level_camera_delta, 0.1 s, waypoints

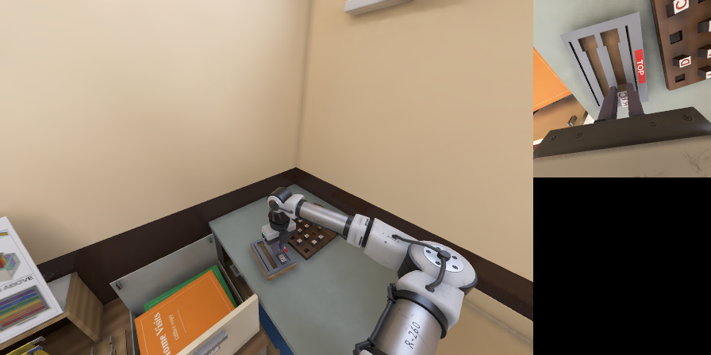R 43 555 442, 1 100 -1, 88 0 47, 17. Base. Camera 1424, 0 49 87, 100 0 0

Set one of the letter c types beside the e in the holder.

R501508499501500501483 B500500500
